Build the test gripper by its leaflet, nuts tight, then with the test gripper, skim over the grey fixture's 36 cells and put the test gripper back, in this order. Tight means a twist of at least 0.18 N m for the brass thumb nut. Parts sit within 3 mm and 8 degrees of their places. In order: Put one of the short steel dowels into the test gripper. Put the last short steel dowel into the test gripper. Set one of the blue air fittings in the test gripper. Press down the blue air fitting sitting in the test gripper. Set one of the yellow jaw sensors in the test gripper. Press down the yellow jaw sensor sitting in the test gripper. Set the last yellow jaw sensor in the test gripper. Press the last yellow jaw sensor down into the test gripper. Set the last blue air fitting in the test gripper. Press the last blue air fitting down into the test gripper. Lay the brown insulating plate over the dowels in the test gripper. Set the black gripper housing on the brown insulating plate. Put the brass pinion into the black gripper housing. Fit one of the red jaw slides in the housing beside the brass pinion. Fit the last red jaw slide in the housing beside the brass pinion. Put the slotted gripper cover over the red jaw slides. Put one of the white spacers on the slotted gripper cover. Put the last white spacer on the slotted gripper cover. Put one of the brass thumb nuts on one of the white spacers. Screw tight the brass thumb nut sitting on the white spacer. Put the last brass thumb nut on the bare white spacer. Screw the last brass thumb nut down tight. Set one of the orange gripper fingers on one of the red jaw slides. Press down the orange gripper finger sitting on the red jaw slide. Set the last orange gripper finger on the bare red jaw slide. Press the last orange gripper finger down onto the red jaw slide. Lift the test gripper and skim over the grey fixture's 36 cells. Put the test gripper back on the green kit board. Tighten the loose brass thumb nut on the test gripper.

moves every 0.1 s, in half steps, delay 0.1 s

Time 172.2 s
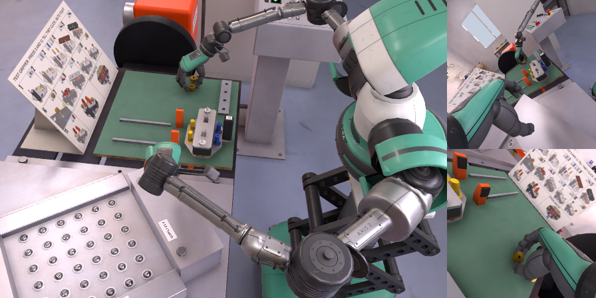C547 R490730539501600500404501472023t515525624i524562626m506563625r490541566l479539560e592658561 L485694410499598520502520402067t515494625i524412626m506412625r490460566l479461559e553659333

Rm500496500
Rm500496500
Rm500496500
Rt500502500i500498500m500500499
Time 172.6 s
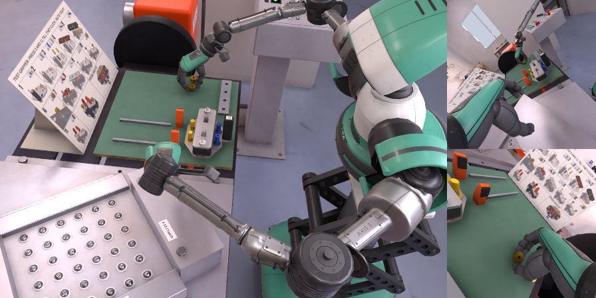C547 R491730539501600500404501472022t515525624i524564626m506559625r490541566l479539560e592658561 L485694410499598520502520402067t515494625i524412626m506412625r490460566l479461559e553659333

Rt500507499i500496499m500499499r500500499l500500499
R503488500t500508499m500498499r500500497l501500497
R501474501500494500500i500496499m500496499
R500460500500478500500t501507499i499496499r500500497l501501497
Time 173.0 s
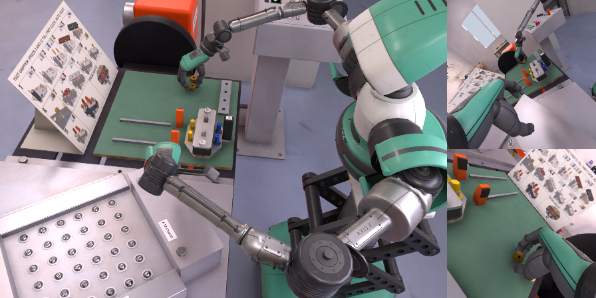C547 R491728540501600500404501471018t515527624i524562625m506559625r490541564l479539557e593658562 L485694410499598520502520402067t515494625i524412626m506412625r490460566l479461559e553659333

R499448499500460500500t501509498i499495499m500495498r500500497l501500497
R500444497500450500500t501511497i499495498
R500446497500444500500t501512497i499494498m499494498r500500497l500500498
R504450493499442499500t502513497i499493498r500500497l500500498e472484491
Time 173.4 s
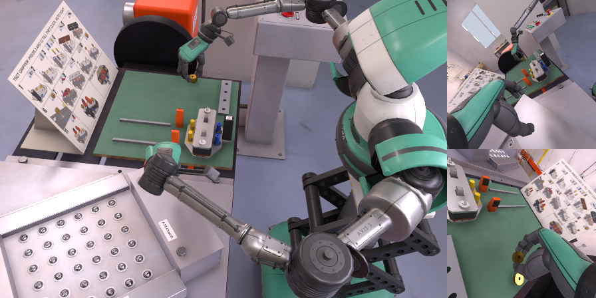C547 R491717539501600500420501440017t515528624i524562625m506558625r491540561l479539555e591656561 L485694410499598520502520402067t515494625i524412626m506412625r490460566l479461559e553659333

R506456486499442499500t502513496m499493497l500500498
R507462479500444500500m500494497r500501497l500501498
R510472470500444500500
R511480466500444500500t501513497
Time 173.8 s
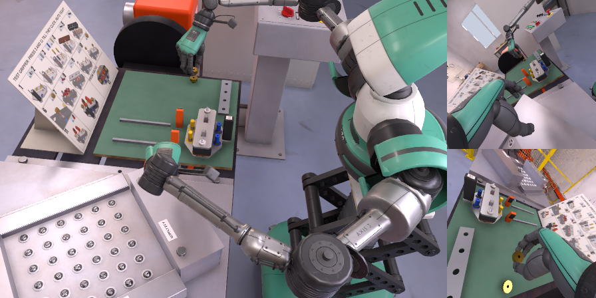C547 R492709535500600500452500413017t515528624i524562625m506557625r491541557l479540552e584654558 L485694410499598520502520402067t515494625i524412626m506412625r490460566l479461559e553659332

R513488465501444499500r499501499l500501499
R514494463501442499500
R513496462500442500500e462492479
R513500462499444499500r500501499l500501500e462490476
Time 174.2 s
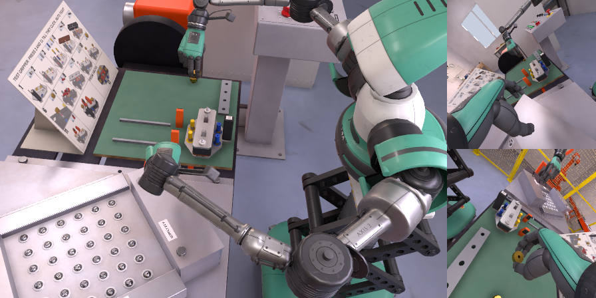C547 R495707527500600500493500400017t515528624i524561625m506557625r490542557l478541551e576653554 L485694410499598520502520402067t515494625i524412626m506412625r490460566l479461559e553659332

R513498462500444497500
R516500462501444499500
R514500460500444500500
R514500460500444500500
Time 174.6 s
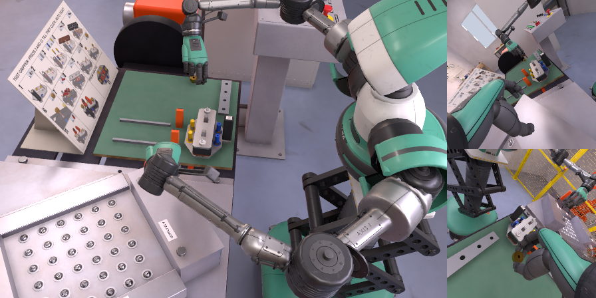C547 R498707519500600500534500406017t515528624i524561625m506557625r490543556l478542551e568652549 L485694410499598520502520402067t515494625i524412626m506412625r490460566l479461559e553659333

R514500460501444499500e462494470
R514498458500444500500e469490472
R516496456500444500500e469492472
R517500452501444499500e472498472
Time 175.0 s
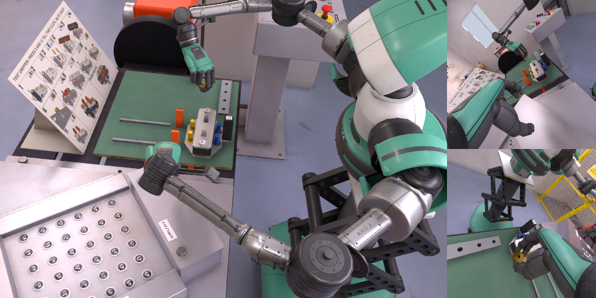C547 R502707510499600500570500428017t515528624i524561625m506557625r490543556l478542551e561651543 L485694410499598520502520402067t515494625i524412626m506412625r490460566l479461559e553659333

R519502451501444499500e472498472
R519504451499450499500e477494474
R516506456499460499500
R510512470500476500500
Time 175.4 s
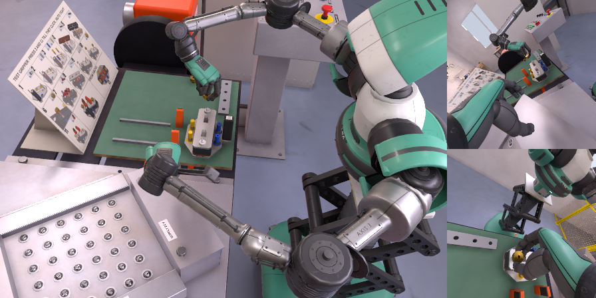C547 R505708500500600500591500458017t515528624i524561625m506557625r490543556l478542551e556650538 L485694410499598520502520402067t515494625i524412626m506412625r490460566l479461559e553659333

R507516484
R503512494
hold
hold
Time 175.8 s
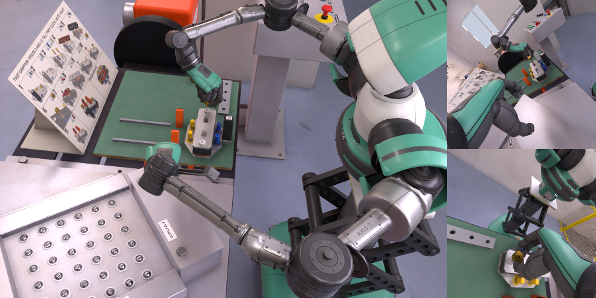C547 R506711498500600500592500462017t515528624i524561625m506557625r490543556l478542551e556651537 L485694410499598520502520402067t515494625i524412626m506412625r490460566l479461559e553659333

Ri498492497m500496498
hold
hold
R499502499501500499500
R497506497
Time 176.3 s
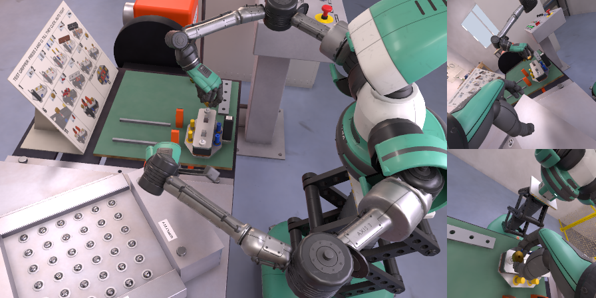C547 R506711498500600500592500462017t515528624i523561625m506558625r490543556l478542551e555651537 L485694410499598520502520402067t515494625i524412626m506412625r490460566l479461559e553659333

R500508497500500497500
R501508499
R500506500
R500508500
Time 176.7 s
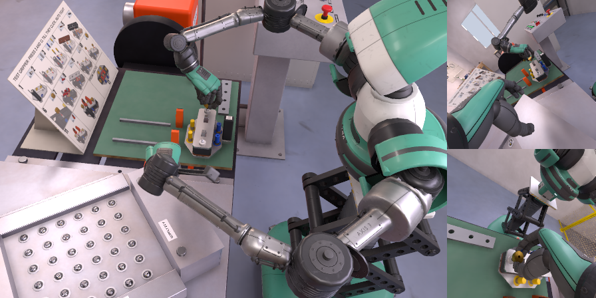C547 R506713497502600500592499462017t515528624i523561625m506558625r490543556l478542551e555652536 L485694410499598520502520402067t515494625i524412626m506412625r490460566l479461559e553659333

R500510500
R500508500
R500504500
hold
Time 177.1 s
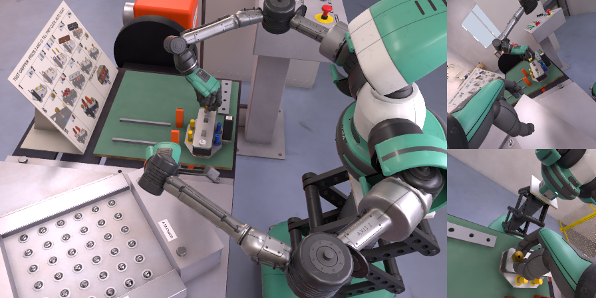C547 R506715497502600500592499462017t515528624i523561625m506558625r490543556l478542551e554653536 L485694410499598520502520402067t515494625i524412626m506412625r490460566l479461559e553659333

hold
R501500501500524503500
R501500501500552503500
R501498501500580503500e545498548
